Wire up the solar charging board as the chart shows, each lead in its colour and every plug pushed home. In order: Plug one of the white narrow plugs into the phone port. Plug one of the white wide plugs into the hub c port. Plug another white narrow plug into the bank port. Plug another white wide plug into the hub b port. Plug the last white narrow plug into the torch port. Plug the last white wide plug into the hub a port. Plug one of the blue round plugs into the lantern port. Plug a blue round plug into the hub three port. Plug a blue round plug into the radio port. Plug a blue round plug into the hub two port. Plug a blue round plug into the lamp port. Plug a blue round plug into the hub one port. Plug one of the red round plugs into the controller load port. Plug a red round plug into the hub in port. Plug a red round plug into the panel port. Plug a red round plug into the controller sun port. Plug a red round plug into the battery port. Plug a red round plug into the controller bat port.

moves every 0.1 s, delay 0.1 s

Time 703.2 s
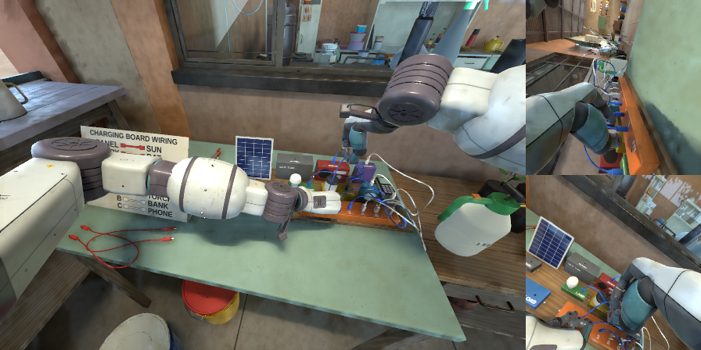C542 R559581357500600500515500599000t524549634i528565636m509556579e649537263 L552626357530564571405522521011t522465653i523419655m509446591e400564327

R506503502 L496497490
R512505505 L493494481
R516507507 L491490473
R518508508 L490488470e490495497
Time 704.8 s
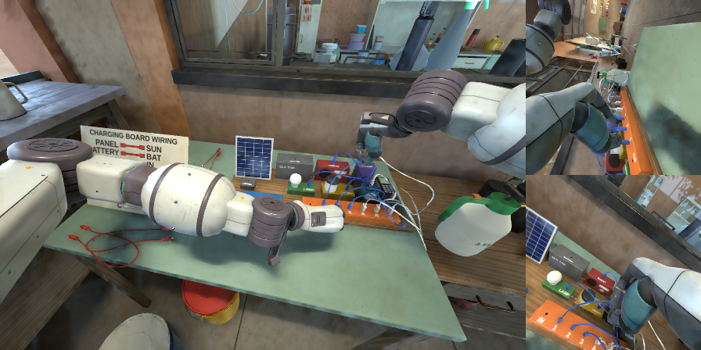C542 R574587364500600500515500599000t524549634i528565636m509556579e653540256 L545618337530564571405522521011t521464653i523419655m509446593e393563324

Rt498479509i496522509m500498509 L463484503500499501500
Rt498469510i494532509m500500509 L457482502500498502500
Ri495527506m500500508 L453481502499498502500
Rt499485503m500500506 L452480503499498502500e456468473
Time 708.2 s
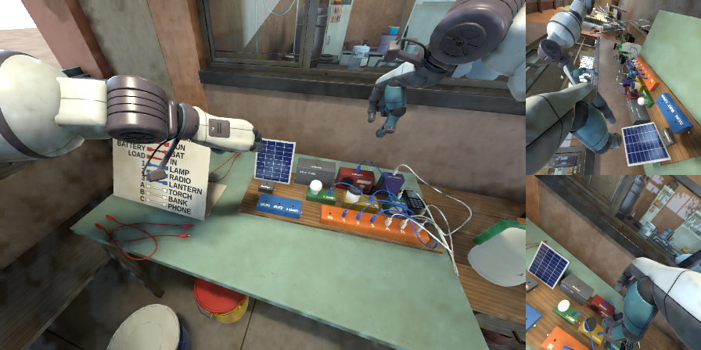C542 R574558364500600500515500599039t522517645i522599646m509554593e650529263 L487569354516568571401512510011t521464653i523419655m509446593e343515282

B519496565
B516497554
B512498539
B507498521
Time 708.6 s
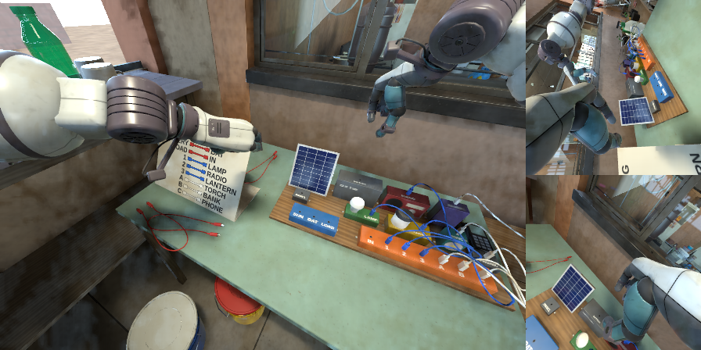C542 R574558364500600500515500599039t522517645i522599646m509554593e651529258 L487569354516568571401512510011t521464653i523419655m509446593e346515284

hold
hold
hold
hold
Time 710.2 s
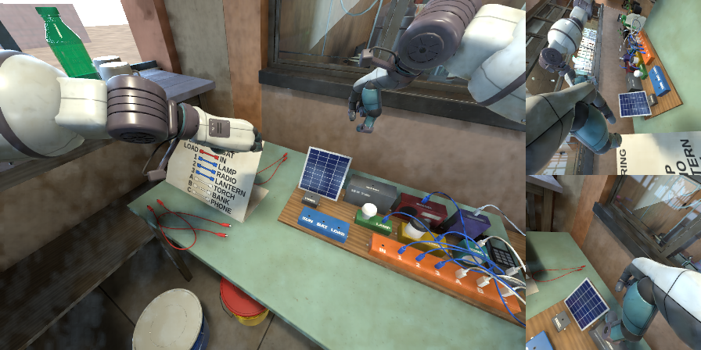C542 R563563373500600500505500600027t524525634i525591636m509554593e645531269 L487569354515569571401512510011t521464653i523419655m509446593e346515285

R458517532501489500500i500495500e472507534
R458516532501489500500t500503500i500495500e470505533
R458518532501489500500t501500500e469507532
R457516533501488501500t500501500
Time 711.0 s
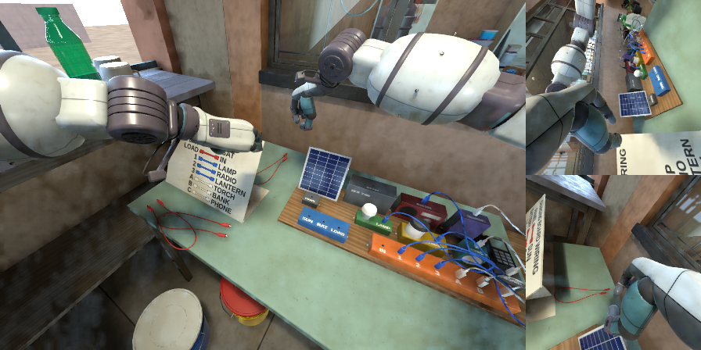C542 R529576399500600499473501596011t524535633i526579635m509554593e620537296 L487570354515569571401512510011t521464653i523419655m509446593e346515285

R462527530501489501500t500500499e463515523
R464531528501489501500t500502499i500498499m500500498e464519520
R469538525501489500500t500501500i500501500m500499500e466523517
R472543521502488500500t500501501e470524514
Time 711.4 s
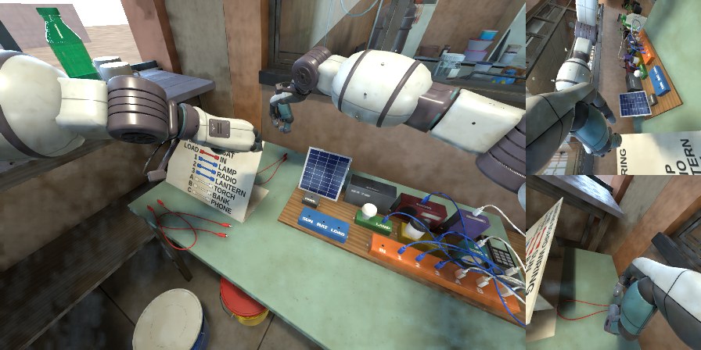C542 R511589413500600499456501590009t524537632i526578635m509555592e601545308 L487570354515569571401512510011t521464653i523419655m509446593e346515285

R478548517502488500500m500500501e476525509
R484551513501489501500
R489552510501489501500
R492552507501490500500
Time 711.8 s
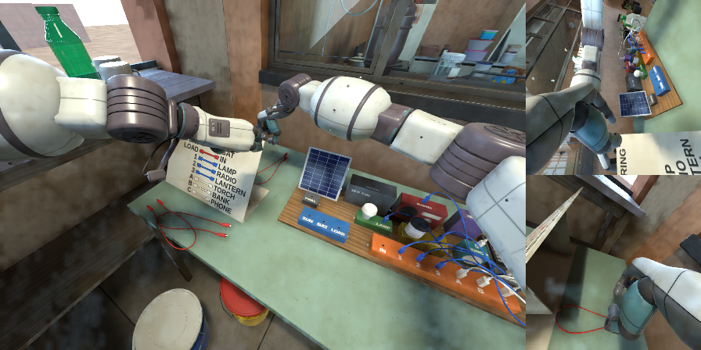C542 R503605419500600499444501583009t524537633i526579635m509554593e593552311 L487569354516568571401512510011t521464653i523419655m509446593e346515285

R493547506501494500500e485524501
R494541505e487519501
R494534504501499500500e489516500
R496530502
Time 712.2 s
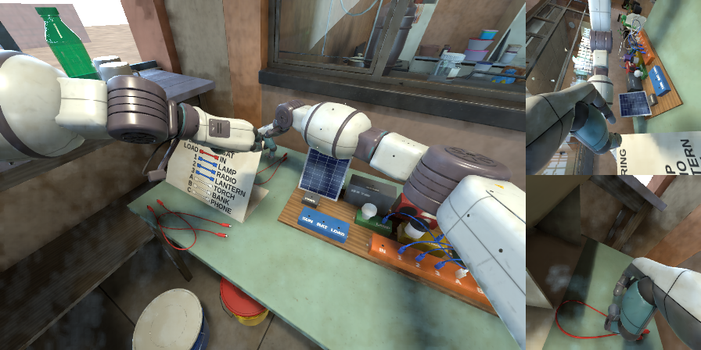C542 R500624422500600500436500577009t524537633i526579635m509554593e586563312 L487569354516568571401512510011t521464653i523419655m509446593e346515285

R497516502
hold
hold
R501499500
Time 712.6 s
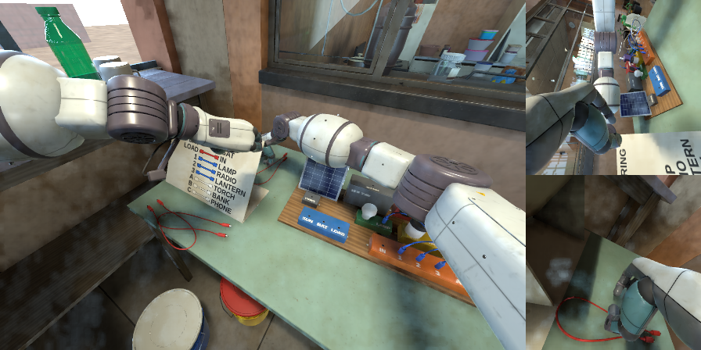C542 R499632422500600500436500577009t524537633i526579635m509554593e583567312 L487569354516568571401512510011t521464653i523419655m509446593e346515285

hold
hold
R500506500
R500513500500500501500
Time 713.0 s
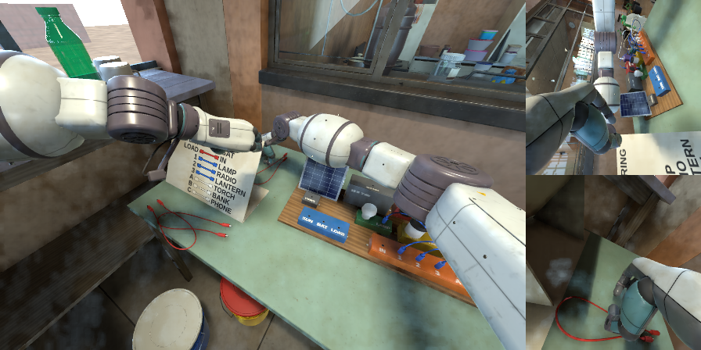C542 R499632423500600500436500577009t524537633i526579635m509554593e583567312 L487569354516568571401512510011t521464653i523419655m509446593e346515285

R500519499
R501520499501499501500
R500520499501499501500
R500517500
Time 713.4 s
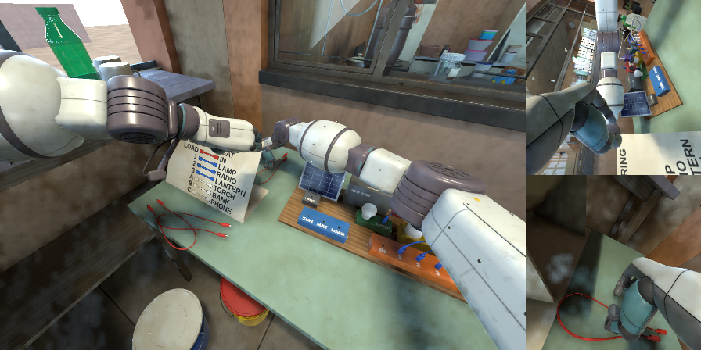C542 R499639422499600501435499576009t524537633i526579635m509554593e583571311 L487569354516568571401512510011t521464653i523419655m509446593e346515285

R500515499
R500513499e499503499
R500509500
R500505501
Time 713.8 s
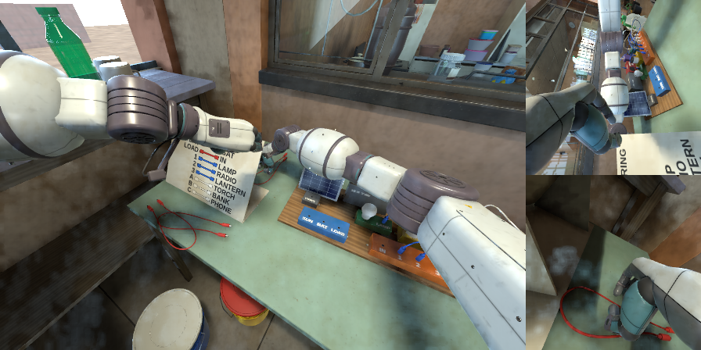C542 R499645422499600501435498576009t524537633i526579635m509554593e582575310 L487569354516568571401512510011t521464653i523419655m509446593e346515285

R500504500
hold
hold
R500506500500500500500t500502500i500499501
R500508500t500505500i500496501
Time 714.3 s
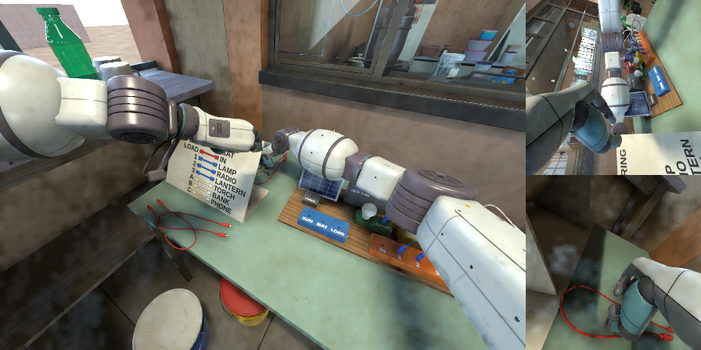C542 R499646423498600501435498576009t524537633i526579635m509554593e581575310 L487569354516568571401512510011t521464653i523419655m509446593e346515285

R501509499501500500500
R501509499501500501500i500496501
Ri500496501
Rt500502501i500496501
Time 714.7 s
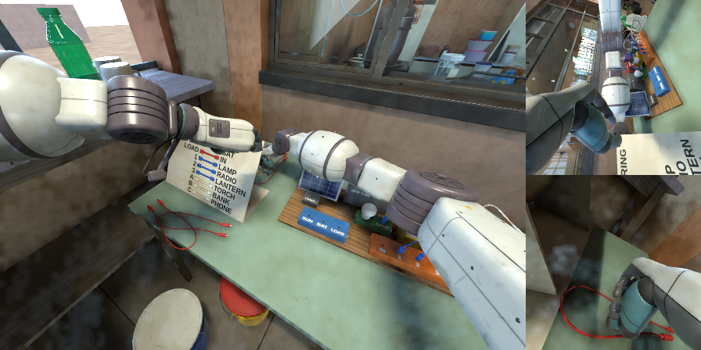C542 R499646423497600503436496576003t524541632i527575634m509554593e582575310 L487569354516568571401512510011t521464653i523419655m509446593e346515285

Ri500496501
Rt500502501i500496501
Rt500503501i500496501
Rt500503501i500496501
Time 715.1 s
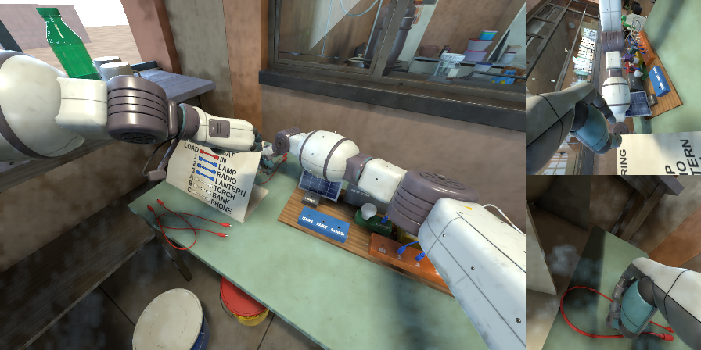C542 R499646423497600503436496576000t524544632i527569634m509554593e582576310 L487569354516568571401512510011t521464653i523419655m509446593e346515285

Rt500503501i500496501
Rt500503501
R501506500t500503501
R501504500t500503501i500498501
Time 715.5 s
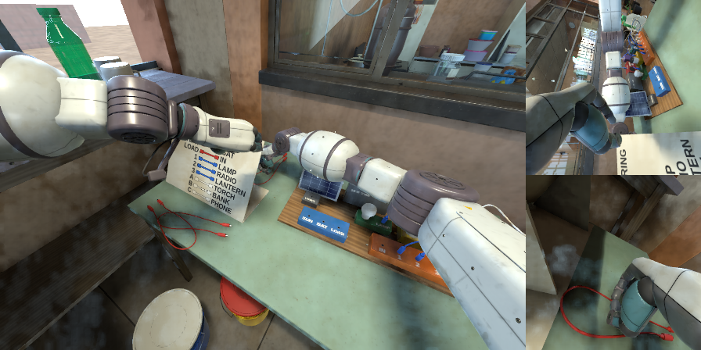C542 R499646423497600503436496576000t524546633i528565634m509554593e582575310 L487569354516568571401512510011t521464653i523419655m509446593e346515285

R500502500t500504500i500497500
R500500500t500504500i500496500
R501497500t500505500
R501494500t500502499i500498499
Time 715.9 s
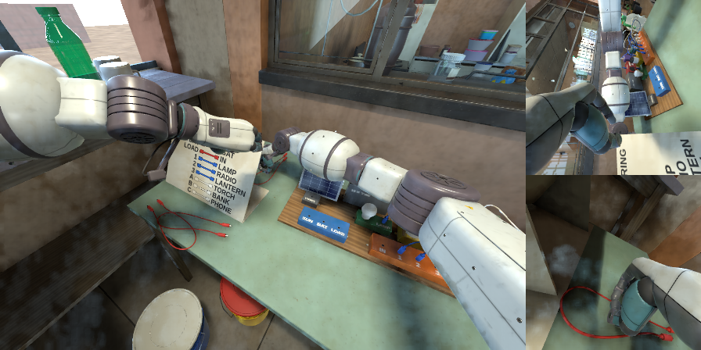C542 R499645422497600502435496576000t524548634i528565636m509554593e582575310 L487569354516568571401512510011t521464653i523419655m509446593e346515285

R500488500t501505497i501495497m500500497
R500484500t501506496m500499496
R500479500t501506497
R500479500m500500496
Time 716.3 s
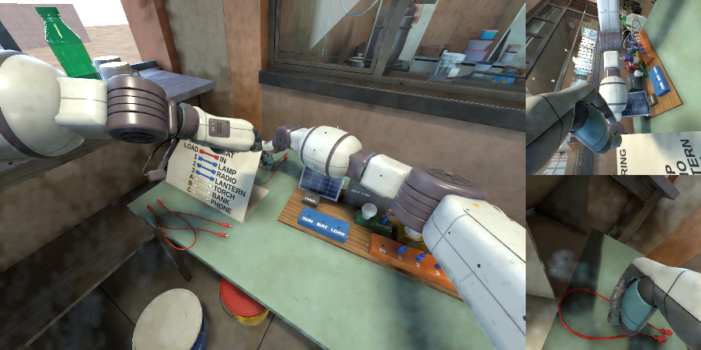C542 R499639422497600503436496576000t524548634i528564636m509554589e584572310 L487569354516568571401512510011t521464653i523419655m509446593e346515285

R499486500m500500496e503489502
R500495500m500500496e500494502
Rm500500496
Rm500500496
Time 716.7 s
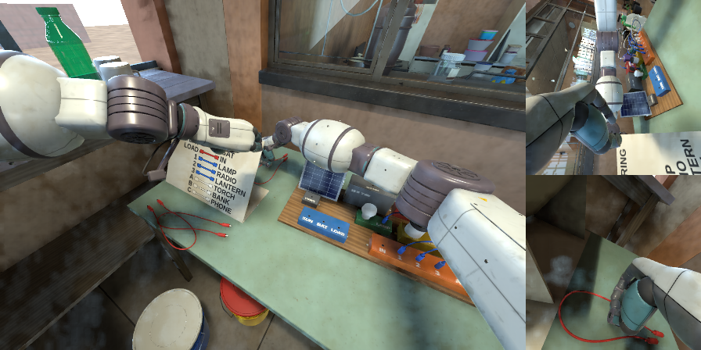C542 R499635422497600503435496576000t524548634i528564636m509554585e585570311 L487569354516568571401512510011t521464653i523419655m509446593e346515285

Rm500500496
Rm500501497
R500493500
R500481500
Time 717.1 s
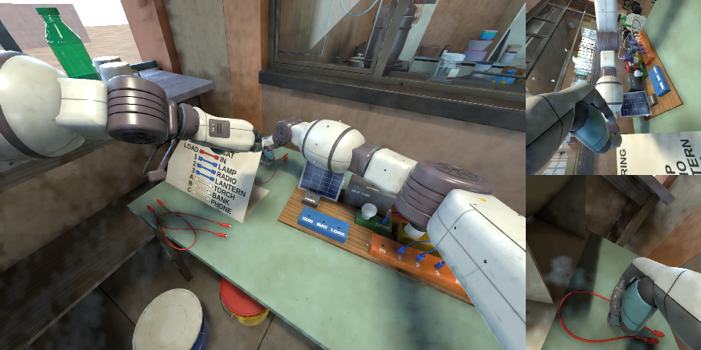C542 R499636422497600503435496576000t524548634i528564636m509554580e585570310 L487570354516568571401512510011t521464653i523419655m509446593e346515285

R500466500m500501499
R500457500e506477504
R500450500501502500500e509473503
R500447499503505501500e513472501
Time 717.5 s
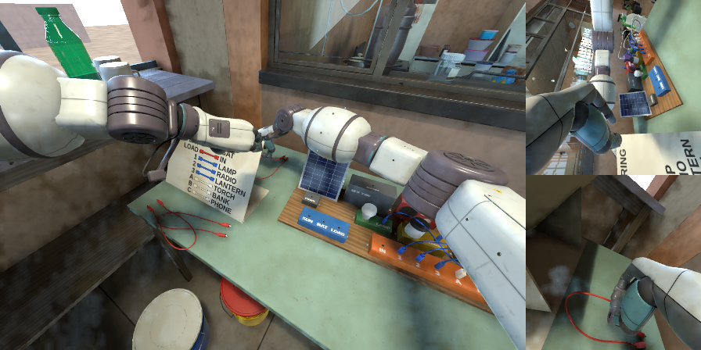C542 R499621422497600503436496576000t524548634i528564636m509556579e587564311 L487569354516568571401512510011t521464653i523419655m509446593e346515285

R501447498504508501500
R502446496506510502500
R503447494507512502500
R504447492507512502500e518475495
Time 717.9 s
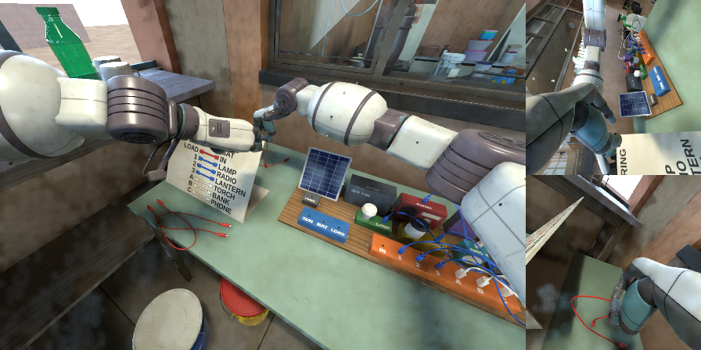C542 R500599421496599511445489583000t524548634i528564636m509556579e593554311 L487570354516568571401512510011t521464653i523419655m509446593e346515285

R505446491507512502500e518472494
R506447490507511502500e516475494
R507448488507511502500e516478493
R508448487507511502500e514478493
